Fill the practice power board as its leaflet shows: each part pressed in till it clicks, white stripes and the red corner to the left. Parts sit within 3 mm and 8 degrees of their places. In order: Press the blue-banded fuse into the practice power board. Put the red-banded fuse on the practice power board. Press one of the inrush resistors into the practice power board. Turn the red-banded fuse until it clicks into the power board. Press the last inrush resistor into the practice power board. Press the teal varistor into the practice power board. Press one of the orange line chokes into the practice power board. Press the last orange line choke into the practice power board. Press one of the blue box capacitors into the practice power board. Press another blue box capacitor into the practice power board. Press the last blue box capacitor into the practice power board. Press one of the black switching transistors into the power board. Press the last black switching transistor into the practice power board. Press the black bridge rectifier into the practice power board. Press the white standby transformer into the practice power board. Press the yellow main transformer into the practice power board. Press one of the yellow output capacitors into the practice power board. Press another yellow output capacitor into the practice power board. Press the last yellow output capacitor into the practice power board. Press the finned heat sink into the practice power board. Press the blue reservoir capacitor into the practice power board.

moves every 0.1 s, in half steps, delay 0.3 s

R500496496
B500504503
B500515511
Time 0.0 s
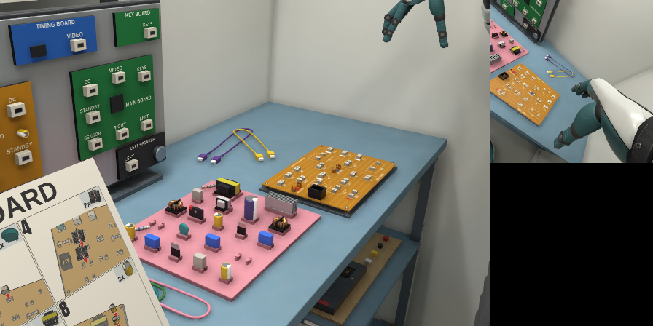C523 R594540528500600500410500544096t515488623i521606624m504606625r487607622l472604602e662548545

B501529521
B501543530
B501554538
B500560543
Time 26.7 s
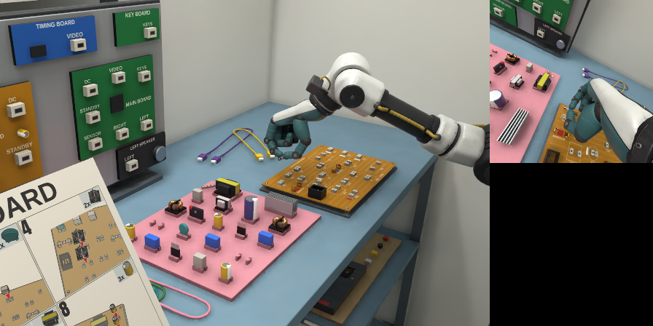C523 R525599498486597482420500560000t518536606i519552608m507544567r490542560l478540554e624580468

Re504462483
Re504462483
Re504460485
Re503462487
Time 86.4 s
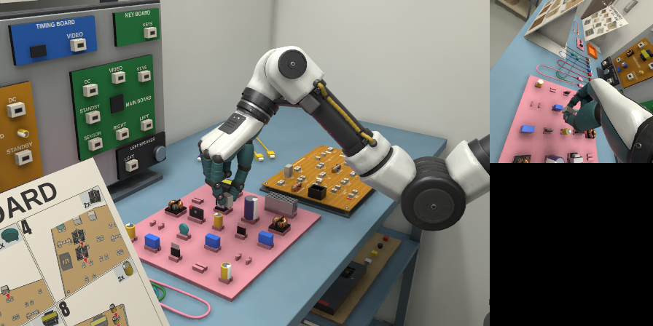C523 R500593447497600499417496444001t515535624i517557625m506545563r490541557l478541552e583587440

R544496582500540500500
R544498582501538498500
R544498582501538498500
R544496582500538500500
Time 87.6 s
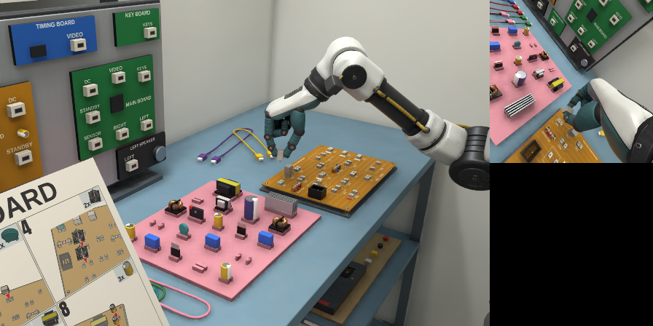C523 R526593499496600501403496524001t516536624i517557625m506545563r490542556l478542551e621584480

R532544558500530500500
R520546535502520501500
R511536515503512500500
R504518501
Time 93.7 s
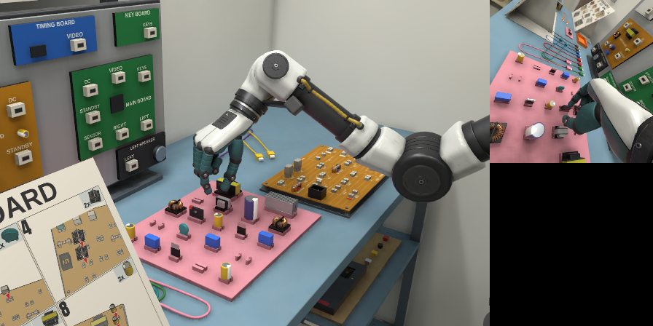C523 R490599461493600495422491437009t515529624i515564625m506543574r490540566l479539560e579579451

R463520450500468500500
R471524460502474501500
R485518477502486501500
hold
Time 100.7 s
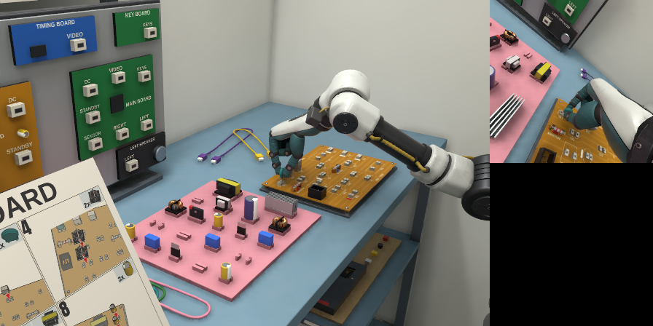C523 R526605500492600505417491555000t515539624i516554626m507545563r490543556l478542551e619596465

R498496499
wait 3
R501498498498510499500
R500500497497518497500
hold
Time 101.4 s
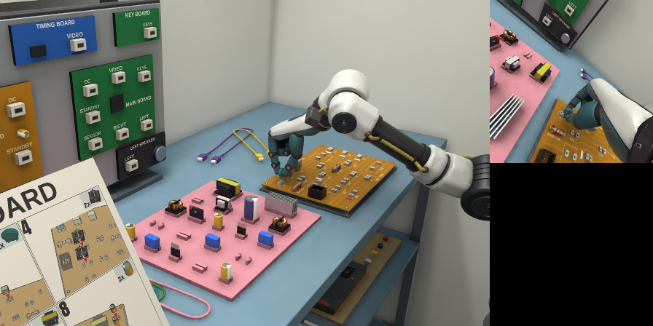C523 R525605500492600505417491555000t515539624i516554626m507545563r490543556l478542551e618596464

R500500497
R503500500
R503502500
R501502498
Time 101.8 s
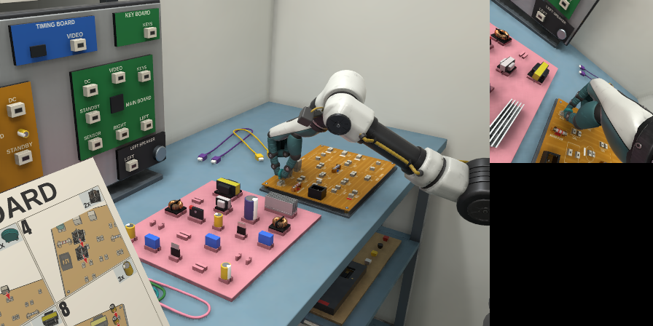C523 R525606500494600504421492561000t515539624i516554626m507545563r490543556l478542551e616597462

R501502496
R501500496
hold
hold
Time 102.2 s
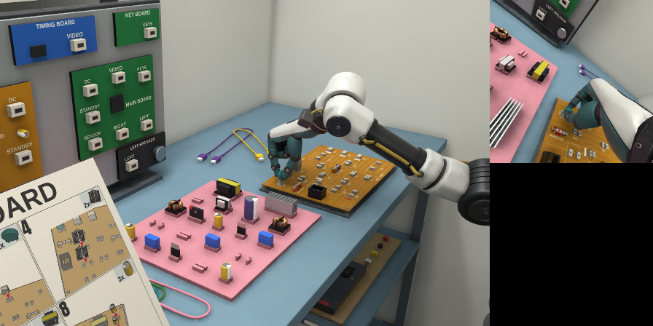C523 R525607500494600504421492561000t515539624i516554626m507545563r490543556l478542551e616597461

R501496498t503512495
hold
R501500498
R501504498
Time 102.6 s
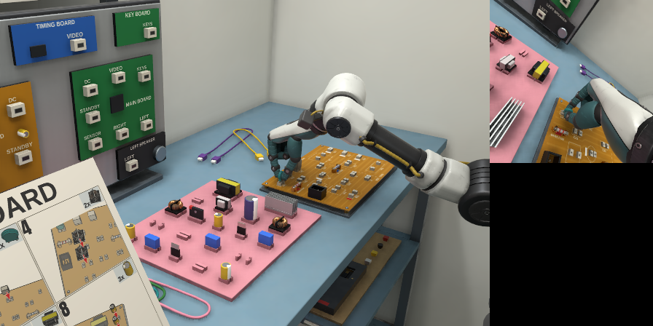C523 R525607500494600504421492561000t515539624i516554626m507545563r490543556l478542551e616597461

R503508497
R503506497
R503506497
R501506498
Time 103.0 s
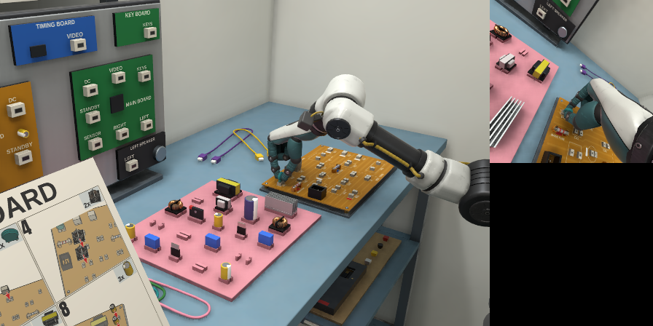C523 R525608500494600505421492561000t515539624i516554626m507545563r490543556l478542551e617597461

hold
hold
R500502497
R500496497
R500494497
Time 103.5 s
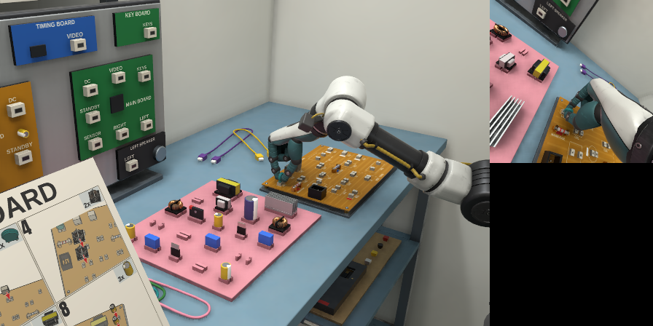C523 R526608500493600505421492561000t515539623i516554625m507545563r490543556l478542551e617597461

R500492497
hold
R501492496
hold
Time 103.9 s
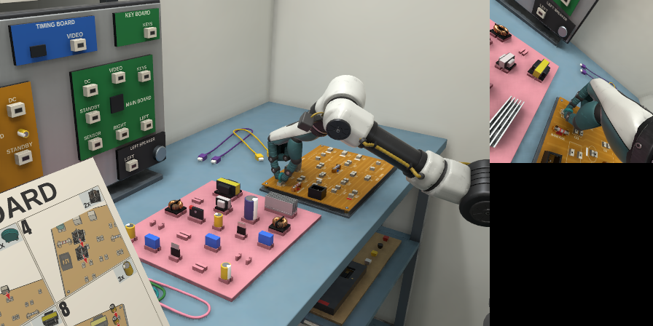C523 R525608500494600504421493561000t515538624i516554625m507545563r490543556l478542551e617597461

hold
Rt502509497i501491496
R503494497t501503499i501497499
R501492498t500499500i500501500
R501486498t500497500i500503500
R501468498t500495500i499504500
R498456496501498498500
R486458488503486497500t500499500i499504500m500500502r500499501l500499501
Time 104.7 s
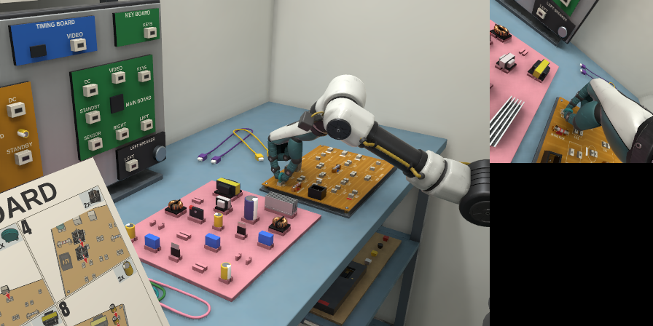C523 R525608500494600504421492561000t515537624i516556626m507545563r490543556l478542551e616597462

R471472478505474494500t500499500r500499502l500500503
R461484472508464494500m500499507r500498506l500499503
R458490472508462494500t500499501m500499504r500499504l501499506
R458492472508462496500m500499507r500498507l501498505
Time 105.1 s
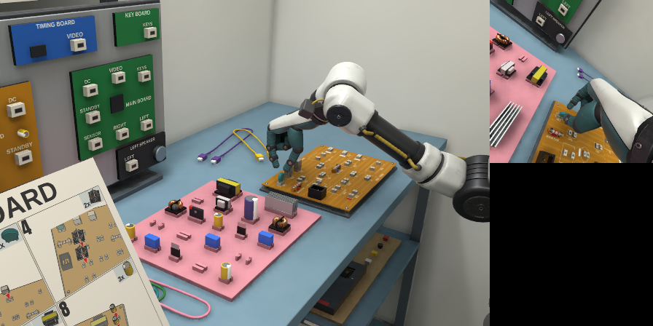C523 R523600498495600506416493554004t515534624i516560625m507545564r490542557l478541552e611595462

R459494471508462496500m499500505r500499505l500500503
R459496471508462496500m499500505r500499504l500500502
R459494471510462498500r500500502
R461496472510462498500m500500502
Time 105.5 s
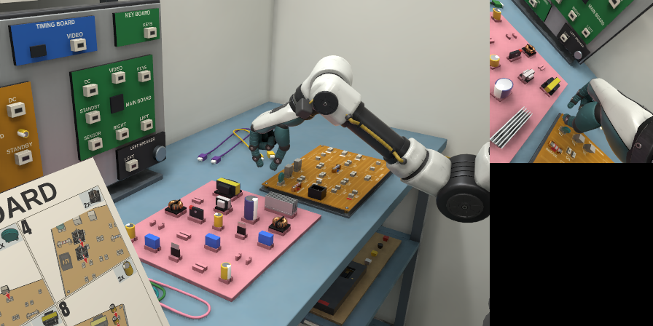C523 R515599494497599510406494532005t515532625i515561626m507543570r490540563l479539558e602594458

R459496471510462498500
R461496472510462498500l501499501
R461496472510462501500
R462496473510462501500
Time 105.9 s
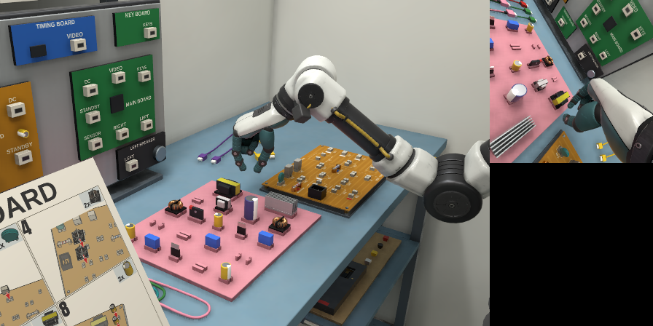C523 R506599489496599516400495505005t515532625i515561626m506544574r490540566l478540559e595591454

R462496473510464501500
R461496472509462502500
R461496472510462503500
R461496472510462503500
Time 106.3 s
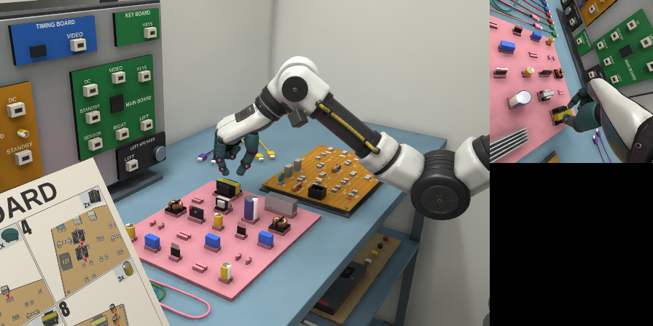C523 R498599484492597521402497478005t515532625i515561626m506544574r490540566l479539560e588588452

R462498470510462503500
R461498472509462505500
R461498472509462505500
R462496473509462505500
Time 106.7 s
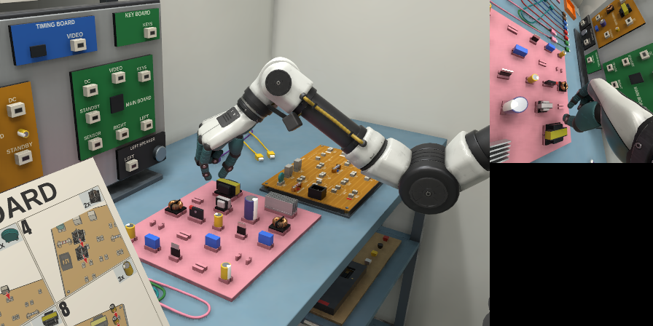C523 R488599478483595525413498450005t515532625i515561626m506544574r490540566l479539560e582583449

R462498473509462505500
R462500473508462506500
R465506473506464508500
R474518481503474505500
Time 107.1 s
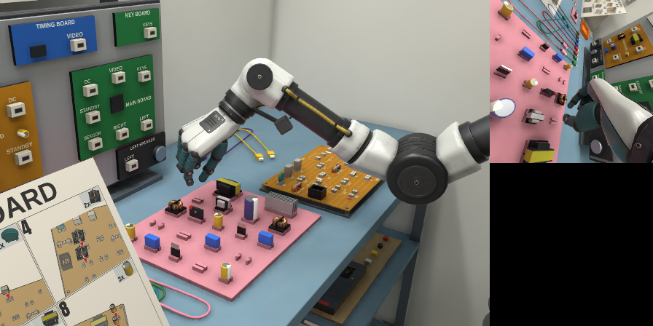C523 R481600473475593525428499431005t515532625i515561626m506544574r490540566l479539560e575577448

R488530490503486503500
R497522495502494501500
R501508496
hold
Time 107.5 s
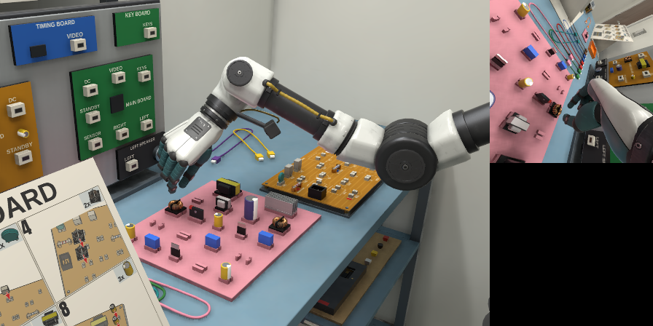C523 R474603469466592522444500417005t515532625i515561626m506544574r490540566l479539560e571572447

hold
R501498498t500489500i499511500
R501500498t500487500i499513500
R501500498i500511500
R501502498
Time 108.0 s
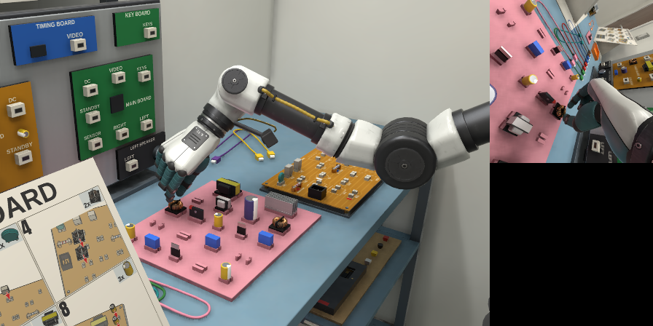C523 R473605469466591522445500416007t515531625i515563626m506544575r490540566l479539560e571573447

R501506498
R503510497
R503514497
R503514497
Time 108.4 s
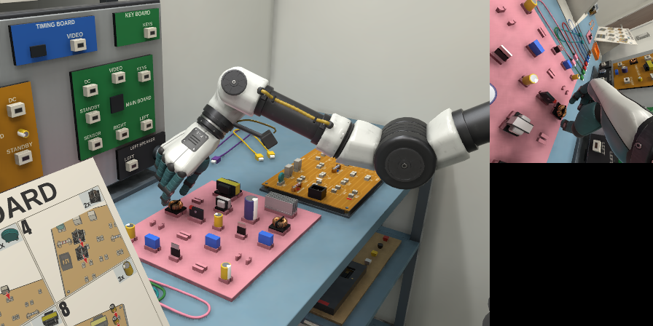C523 R473606469466591522445500416023t515520625i515573626m506544575r490540566l479539560e571573447

R501508498
R501502498
R501498498
hold
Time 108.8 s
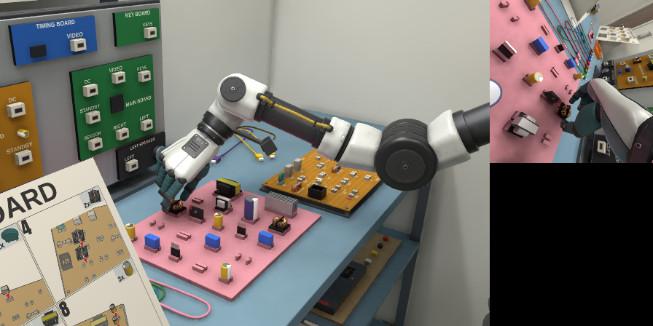C523 R473610469466591522445500416024t515520625i515574626m506544575r490540566l479539560e572573447

R503496497
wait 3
Rt500508500i499495500
hold
Ri500494500
Rt500506500i500494500
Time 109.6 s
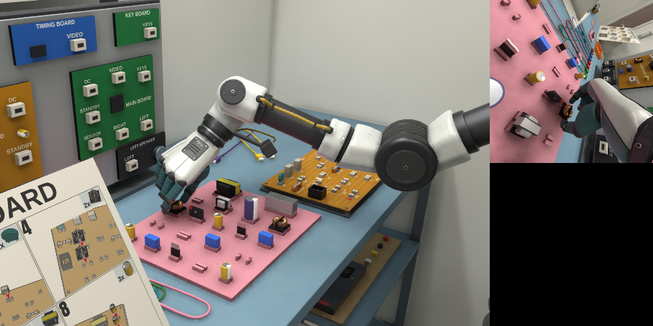C523 R473610469466591522445500416022t515521625i515573626m506544575r490540566l479539560e572573447

Rt500501500i500494500
Ri500494500
Rt501506498i501495498m500500499
Rt501512497i501491497m500500497r500501498l500500498
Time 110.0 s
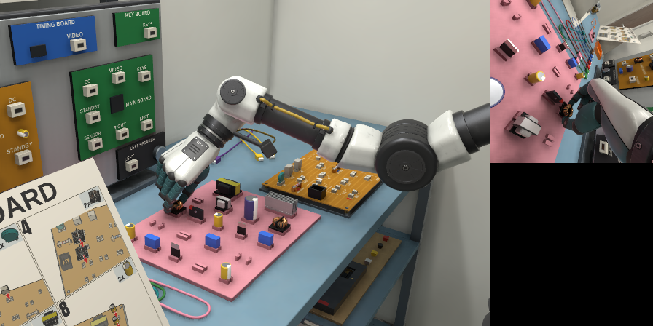C523 R473610469466591522445500416013t515527625i515567626m506544574r490540566l479539560e572573447

Rt502517496i502488496r500500497
Rt501515496m500500497l501500497
Rt501509498i501492498m500500497r500500497l501501497
R503492497t501505499i501495499m500500497r500500497
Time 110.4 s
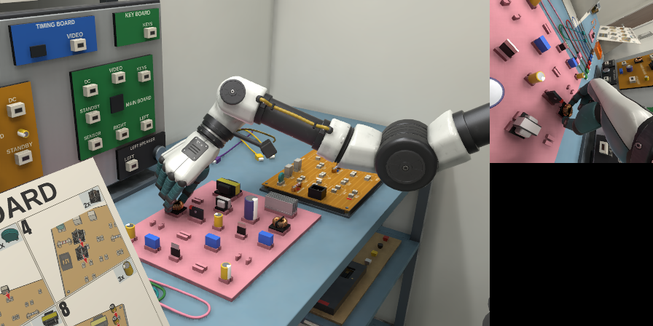C523 R473610469466591522445500416011t515528624i515565625m506544572r490540564l479539558e572573447

R504486498m500500497r500500497l500500498
R512470502500508500500m500500497r500500497l500500498
R525456508500516500500m500500497r500501498l500501498
R542454515500528500500
